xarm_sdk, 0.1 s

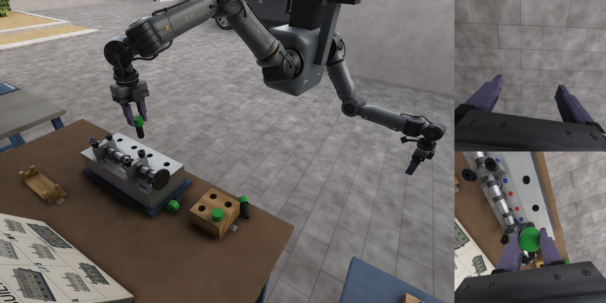R -132 -791 1127, 0 0 -100, 1 100 0, 34. L 615 183 746, 0 0 -100, 0 100 0, 94. Base. Camera 539 -1103 1526, -53 59 -61, 74 67 1
right.set_servo_cartesian([-131.8, -791.1, 1127.4, 180.0, 0.2, 179.3])
right.set_gripper_position(310)
left.set_servo_cartesian([614.5, 183.3, 746.4, -180.0, 0.0, 180.0])
left.set_gripper_position(850)
base.move(0.0, 0.0, 0.0)

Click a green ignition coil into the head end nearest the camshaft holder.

right.set_servo_cartesian([-181.6, -791.6, 1114.4, 180.0, 0.2, 177.8])
right.set_gripper_position(0)
left.set_servo_cartesian([614.5, 183.2, 746.4, -180.0, 0.0, 180.0])
